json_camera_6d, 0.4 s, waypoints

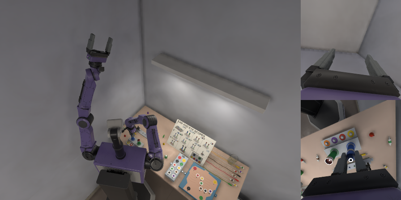R -180 340 1677, 1 68 73, -67 -54 52, 26. L -248 -314 869, 37 -82 -43, 65 -10 75, 94. Base. Camera 1577, -1 -68 -73
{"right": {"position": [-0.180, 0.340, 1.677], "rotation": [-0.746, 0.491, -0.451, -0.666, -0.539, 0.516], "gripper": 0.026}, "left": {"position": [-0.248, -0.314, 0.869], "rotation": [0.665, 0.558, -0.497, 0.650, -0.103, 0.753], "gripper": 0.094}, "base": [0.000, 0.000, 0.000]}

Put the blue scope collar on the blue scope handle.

{"right": {"position": [-0.180, 0.340, 1.677], "rotation": [-0.747, 0.489, -0.451, -0.665, -0.540, 0.516], "gripper": 0.038}, "left": {"position": [-0.247, -0.315, 0.870], "rotation": [0.664, 0.558, -0.497, 0.649, -0.102, 0.754], "gripper": 0.094}, "base": [0.000, 0.000, 0.000]}
